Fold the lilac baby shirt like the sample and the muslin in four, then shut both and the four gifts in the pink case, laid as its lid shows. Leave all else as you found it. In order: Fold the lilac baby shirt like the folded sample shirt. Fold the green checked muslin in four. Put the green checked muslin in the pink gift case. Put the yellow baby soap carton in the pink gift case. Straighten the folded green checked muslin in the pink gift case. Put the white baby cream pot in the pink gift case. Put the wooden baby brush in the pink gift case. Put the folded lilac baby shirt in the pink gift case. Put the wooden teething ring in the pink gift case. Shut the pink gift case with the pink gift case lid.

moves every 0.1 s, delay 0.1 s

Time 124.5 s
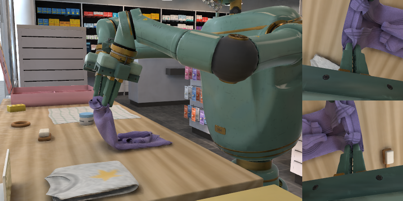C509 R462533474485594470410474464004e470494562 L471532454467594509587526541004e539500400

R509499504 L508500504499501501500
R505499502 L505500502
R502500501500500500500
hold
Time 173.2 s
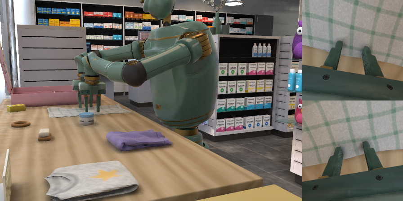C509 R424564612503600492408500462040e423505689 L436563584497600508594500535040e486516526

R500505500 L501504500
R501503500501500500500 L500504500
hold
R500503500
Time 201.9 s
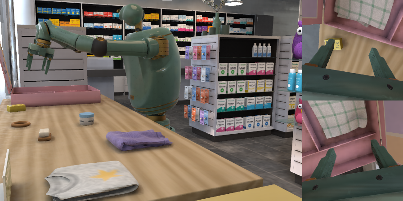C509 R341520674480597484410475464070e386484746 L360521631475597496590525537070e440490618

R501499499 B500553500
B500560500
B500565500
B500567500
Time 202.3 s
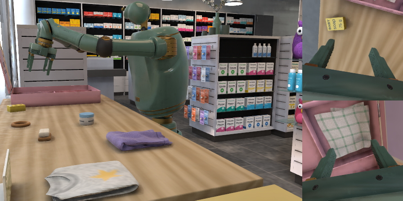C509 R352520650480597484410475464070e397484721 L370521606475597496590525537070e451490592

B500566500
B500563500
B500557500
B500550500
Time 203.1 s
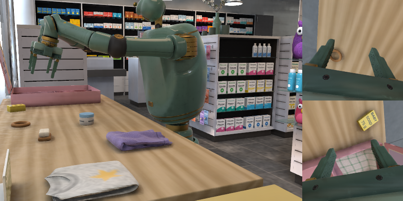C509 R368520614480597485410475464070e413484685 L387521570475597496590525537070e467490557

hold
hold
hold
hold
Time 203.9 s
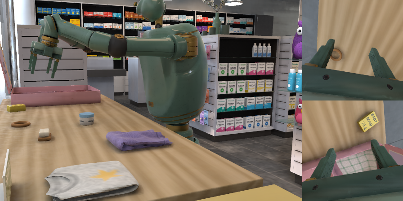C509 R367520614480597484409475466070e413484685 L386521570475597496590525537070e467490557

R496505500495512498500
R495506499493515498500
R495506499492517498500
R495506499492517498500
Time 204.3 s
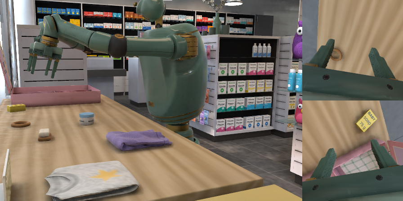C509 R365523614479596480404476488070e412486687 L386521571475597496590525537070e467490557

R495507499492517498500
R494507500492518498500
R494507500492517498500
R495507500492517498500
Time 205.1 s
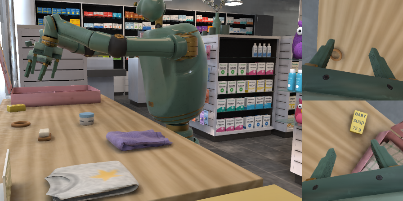C509 R360530613473592470410486541070e412491691 L386521571475597496590525537070e467490557

R493511499493517498500
R492512498493517498497
R491515496492517498497
R489520495492517498500
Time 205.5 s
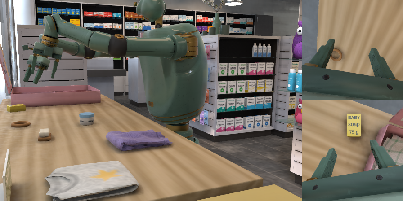C509 R356535612468589468423495563067e412495691 L386521570475597496590525537070e467490557

R486529491494513499500
R484536488496508499500
R486533489
R490524492500501501500
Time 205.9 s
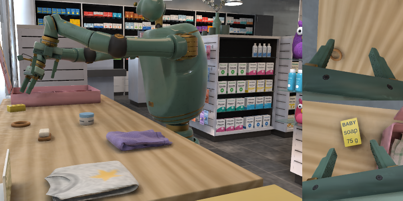C509 R351547608466588467432501573067e413500686 L386521570475597496590525537070e467490557

R496513495
R499503498
hold
hold
hold
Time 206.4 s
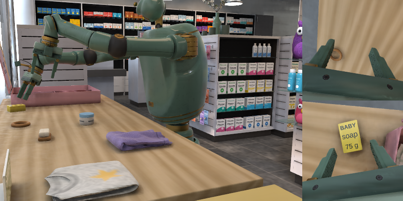C509 R349552606465588468432500573067e415502680 L386521571475597496590525537070e467490557

hold
R501499499
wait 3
R499502499
R497506497
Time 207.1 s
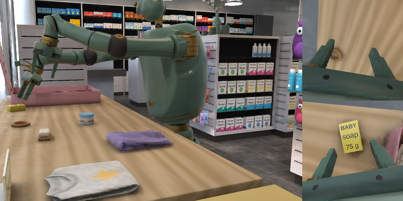C509 R349552606465588468432500573067e415503680 L386521571475597496590525537070e467490557

R496511495
R495514494499500500500
R494515493
R494514494
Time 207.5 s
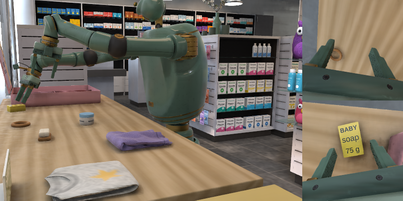C509 R347557604465588467432501573067e417504672 L386521570475597496590525537070e467490557

R495512495500500501500
R497509496
hold
hold
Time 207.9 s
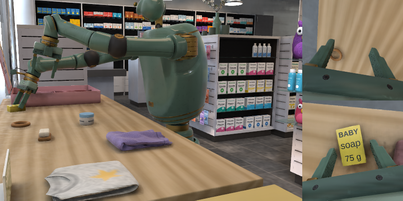C509 R345562602465587467432500573067e421504665 L386521570475597496590525537070e467490557

hold
R500499500500500500463
hold
hold
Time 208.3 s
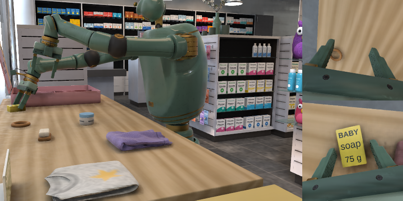C509 R345562602465587467432500573060e421504664 L386521571475597496590525537070e467490557

hold
hold
hold
R502490502
R505479505
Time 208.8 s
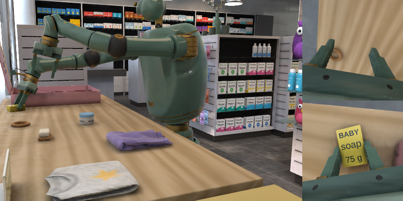C509 R345562601465587467432500573044e420504666 L386521570475597496590525537070e467490557

R509467510500501501500e482492542
R514461515e483487545
R519461521500502499500e486486547
R521464526500503499500e490487546
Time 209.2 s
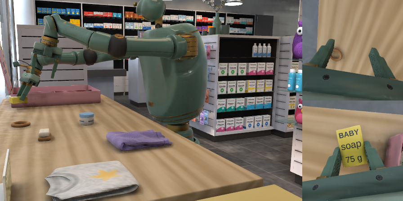C509 R349548606463587467433499574044e413500684 L386521571475597496590525537070e467490557

R521469530500504499500e493487545
R520471533500504499500
R516476538500505499500
R510481542500505499500
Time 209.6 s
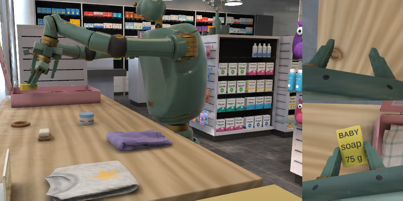C509 R357536619461587469437500578044e412495703 L386521571475597496590525537070e467490557

R502488545500505499500
R496494547500506500500
R492498548501506500500
R492498548501505500500
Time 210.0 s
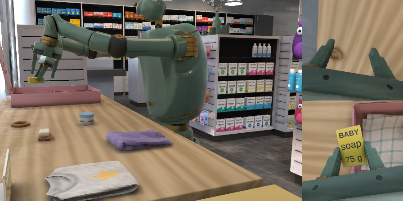C509 R357532638459587472444500583044e414494719 L386521571475597496590525537070e467490556

R492498548500505500500
R492498548500506500500
R492498547500506500500
R492498547500506500500
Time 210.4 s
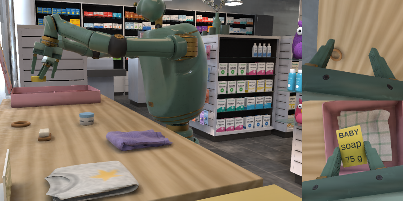C509 R353532655457587475450500586044e417494729 L386521571475597496590525537070e467490556

R492498547500505500500
R492498548500505500500
R492500547500506500500e514497522
R491503546500505500500e512496519
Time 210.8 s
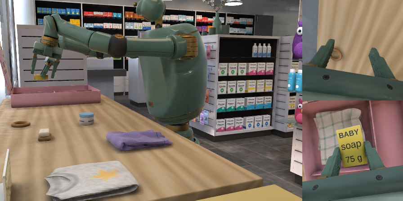C509 R350531675456587478457500590044e423494740 L386521571475597496590525537070e467490556

R489511543501504500500
R488519538
R489520529500502500500
R493515519
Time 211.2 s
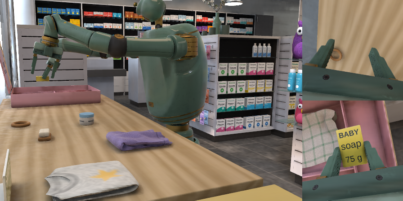C509 R344537694455587482462500592044e428495747 L386521571475597496590525537070e467490556

R497508510
hold
hold
hold
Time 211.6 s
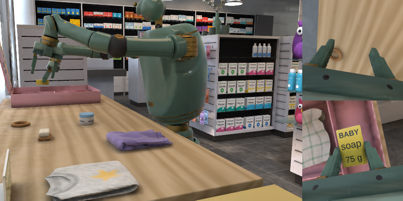C509 R343541698455587482463500593044e429496748 L386521571475597496590525537070e467490556

R499502500
R498506501500499500500
R497510502
R497513502500499501500
R498517501500499501500
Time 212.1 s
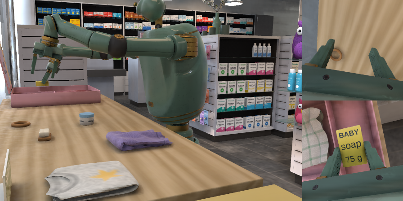C509 R342543698455587481462500592044e428496747 L386521571475597496590525537070e467490557

R498521501
R498523501
R499522500
R500520500
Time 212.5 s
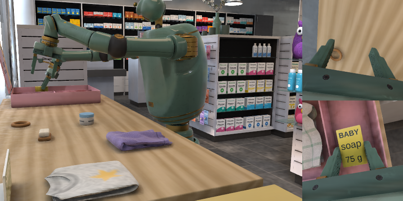C509 R340552699455587481461500592044e428499746 L386521571475597496590525537070e467490557

R500516500
R501512500
R501508500
R501504500
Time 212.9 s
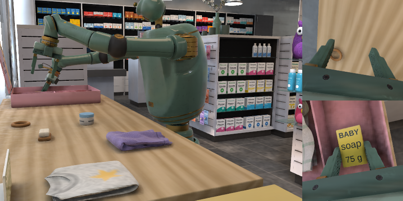C509 R340560698455587481461500592044e428502745 L386521571475597496590525537070e467490557

hold
hold
R500499500
R500500500500500500511
hold
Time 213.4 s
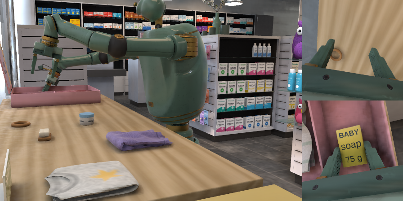C509 R340561699455587481461500592044e428503745 L386521571475597496590525537070e467490557

hold
hold
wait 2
R501490500
R502478500
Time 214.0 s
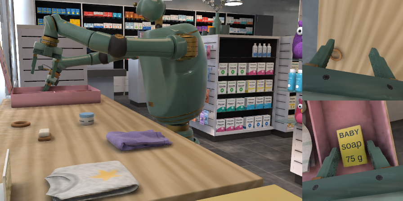C509 R340560698455587481461500592055e428502745 L386521571475597496590525537070e467490557

R503465501
R504458500501499499500
R505457493503494497500
R506463485506489496500e492486490
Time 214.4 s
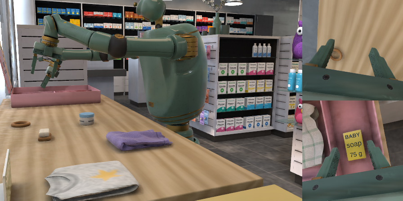C509 R341544698457588481458499591055e428497746 L386521571475597496590525537070e467490557

R506475479508486496500e489488485
R506484478508485496503
R506490477508484496500
R506491477508484496500
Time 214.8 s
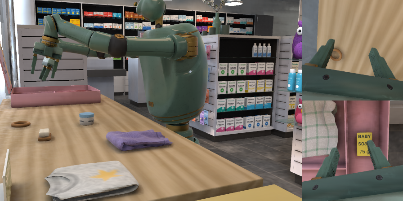C509 R344536689465592483439492579058e423494739 L386521571475597496590525537070e467490557

R506491477509484496500
R507491477509484496500
R507493476508484496500
R506494475507483497500
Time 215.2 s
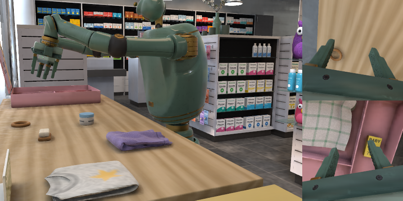C509 R346533681473595487424487564058e419492733 L386521571475597496590525537070e467490557

R505496473506483497503
R505498471505483497500
R505501469504483497500
R506503468503482498500
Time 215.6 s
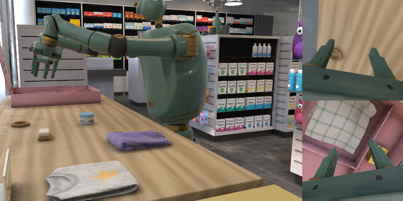C509 R348532667482598489409487539061e414490719 L386521571475597496590525537070e467490557

R505504468503482498500
R505504468503482498500
R505504467503483498500
R505504467503482498500
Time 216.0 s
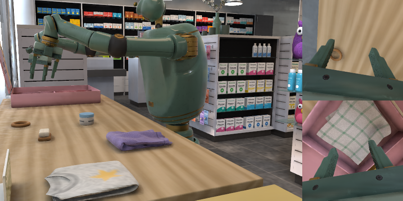C509 R350534655487599489402489516061e412491710 L386521571475597496590525537070e467490557

R505505468503482498500
R505507468503483498500
R504517470503484498500
R502526473503485498500
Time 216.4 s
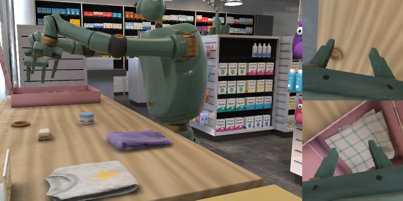C509 R352538640494599492401493488061e412492690 L386521571475597496590525537070e467490557

R501528481502489499500
R500522489501494500500
R500513496
hold
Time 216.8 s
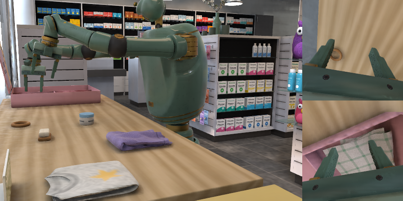C509 R352548635497600493403495476061e414494681 L386521571475597496590525537070e467490557

hold
R500499501500500500500
hold
hold
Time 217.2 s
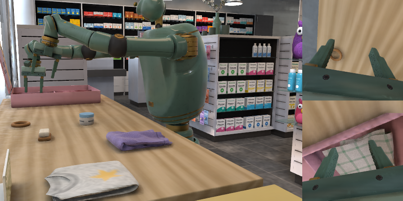C509 R352548635497600493403495476061e414495680 L386521571475597496590525537070e467490557

hold
R500498500 L501498500
R500497500e496502506 Le498503498
Re493506511 L501498500e497506496
Re491510513 Le496508495
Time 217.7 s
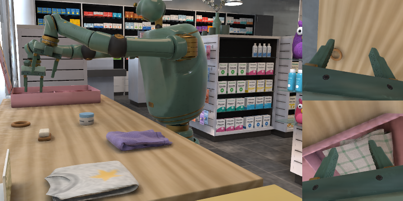C509 R352548634496600493403495476061e413496682 L387521570475597496590525537070e467492556

Re491511511 L500497501e495507495
R501497500e490512511 Le494509495
Re490513511 Le494509494
Re490513509 Le494509494
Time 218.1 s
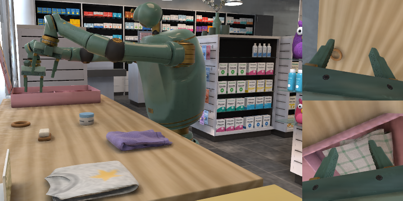C509 R352548634496600493403495476061e408501686 L386521571475597496590525537070e464495553

R501499500e491512508 L501499500e494509495
Re492511506 L501499500e495508496
R501500500e493509505 L501500500e496507496
Re495507503 Le496505497
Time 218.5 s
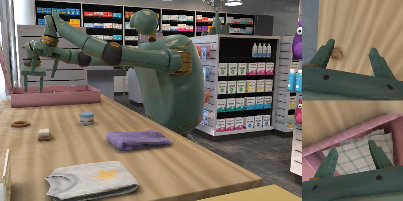C509 R352548634496600493403495476061e405505689 L387521570475597496590525537070e463498551

hold
R501500501 L501500501
R501500501 L501500501
hold
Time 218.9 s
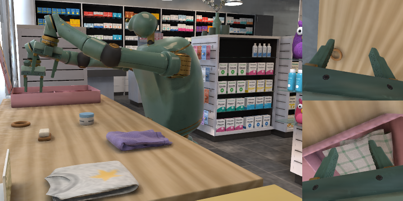C509 R352548635496600493403495476061e404507690 L387521571475597496590525537070e462499551

hold
hold
R501500500
R500504499
R499509499500500500503
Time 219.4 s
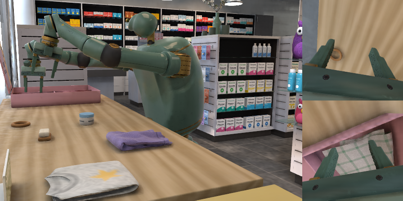C509 R352548634497600493403495476061e404507689 L386521571475597496590525537070e462499551

R498514499500500499500
R498518499
R498521498500500499500
R498520498501500499500
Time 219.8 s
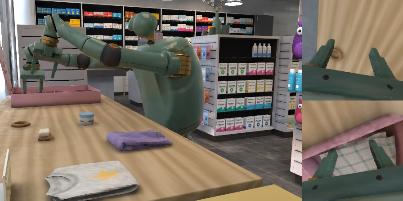C509 R351554634498600493403496476064e404510688 L386521571475597496590525537070e462499551

R498516498501500499500
R498511499500500499503
R499506500
hold
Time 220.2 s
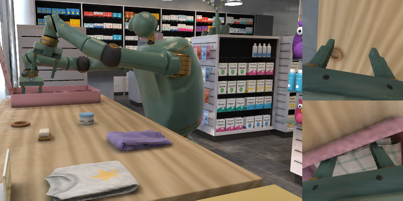C509 R350561633500600494403498476067e405513684 L386521571475597496590525537070e462499551

hold
R501499500
hold
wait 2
R500503501
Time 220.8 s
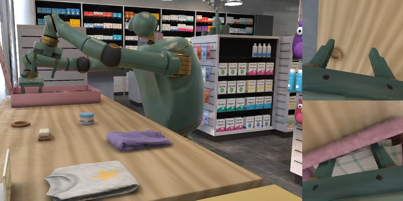C509 R350562633500600494403498476067e405513685 L386521571475597496590525537070e462499551

R500506501
R500507501
R500506501
R501504501
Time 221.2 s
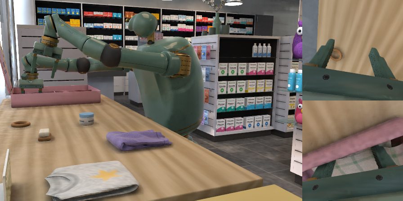C509 R350564633499600494403498476067e405514685 L387521571475597496590525537070e462499551

hold
R500504500501500500497
R501504500501500499496
R501504501500500499510
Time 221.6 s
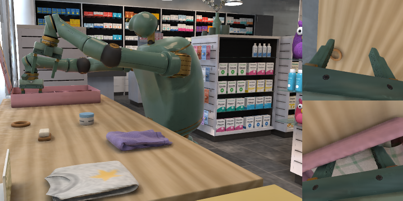C509 R350564633499600494403497476064e405514685 L387521571475597496590525537070e462500551

hold
R501504501500500499492
hold
hold
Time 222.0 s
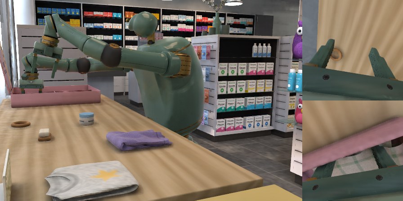C509 R350564633499600494403497476068e405515685 L387521570475597496590525537070e462500551

hold
R501502501
R502501501500500500506
R503501501
R504501502500500499513
